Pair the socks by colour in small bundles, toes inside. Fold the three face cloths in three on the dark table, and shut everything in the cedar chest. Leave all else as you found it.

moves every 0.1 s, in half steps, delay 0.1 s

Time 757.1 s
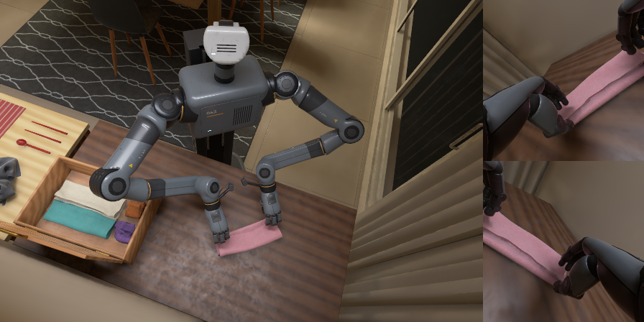C563 R502798325505599484530483406032t517523624i526571625m506571625r485571621e417707337 L548798340505598483470518594032t517477624i526429625m506429624r485429621e617722404

hold
R501502498t500495500i500504500m500505500r500504500 L501504498t500505500i500495500m500496500r500495500
R502506497t500493500i501506500m500506500r499506500 L502506494t500506500i501494500m500494500r499494500
R503512492 L504510491502500501500
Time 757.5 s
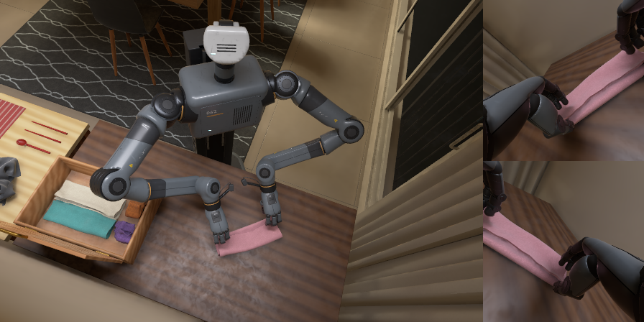C563 R502798325505598483530483406039t516519624i526575625m506575625r485575621e417708337 L549798340505598483470518594039t517481624i526425625m506426624r485425621e617723404

R504516491501500498500 L502514489
R504518493 L502518489r500499500
R503520492502500501500 L504522491
R502522494 L503522492
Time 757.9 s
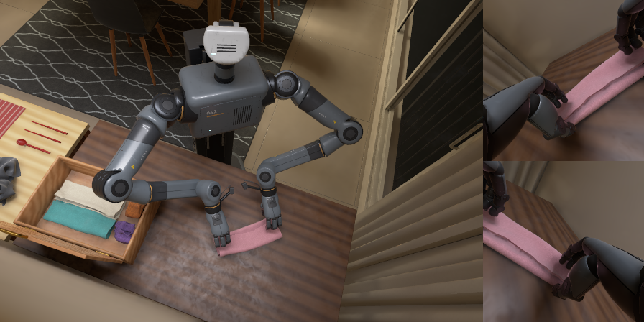C563 R503802323505599484530483406044t516516624i526577625m506577625r485577621e418709337 L549802338505599484470517594043t517483624i526423625m506423624r485423621e616724403

R502522494 L503522492
R502520497 L502520494
R501520498 L501518496
R500514500e507506497 L501514498e496500492
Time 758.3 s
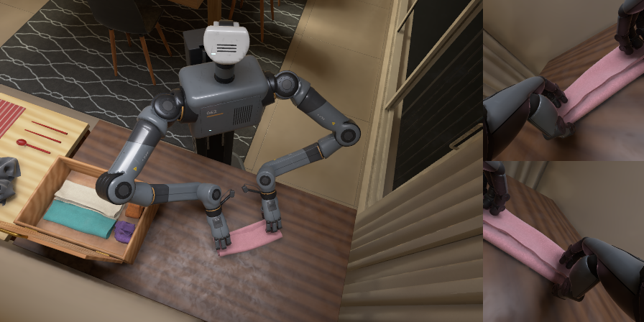C563 R503806322505599485531484406044t516516624i526577625m506577625r485577621e420712336 L550806336505599484470517594043t517483624i526423625m506423624r485423621e615726403

R500508500e507502497 L500508500e497498493
R500508500e503504499 L500506500
R498508499500500500500t501500500e503502499
Re503502499
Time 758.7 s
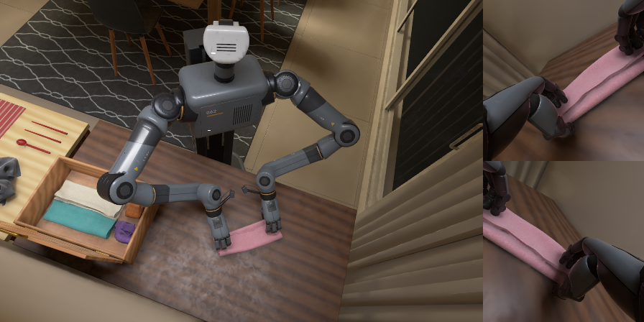C563 R503807322505599484530484406044t516517623i526577625m506577625r485577621e421713336 L550807336505598483470517594043t516483624i526423625m506423624r485423621e615726402

hold
Rt501502501i500497500m500498500r500498500 Lt501499500i500502500m500502500r500502500
R499508497t501505500i500496500r501494500 L501506498t501493499i500503500r501506500
R501508496t501513498i499493498m500496499r501494500 L502506497t501485497i499508499m500504499
Rt502523495i499488497m500493498r500495500 L503506495t502474494i499513497m500507498
